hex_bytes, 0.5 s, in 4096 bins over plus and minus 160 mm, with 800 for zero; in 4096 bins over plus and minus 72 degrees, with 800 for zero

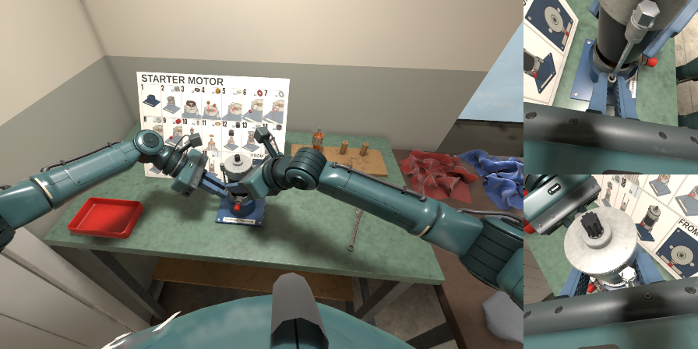R -53 434 405, -63 62 46, 58 0 81, 56. L -100 483 411, 76 64 -8, -10 0 -99, 11. Base. Head 6 46. Camera 1398, 0 72 70, 100 0 0

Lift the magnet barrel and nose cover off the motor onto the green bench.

9FA80A68180080080095E8008008007FC802801BE8800800800800800
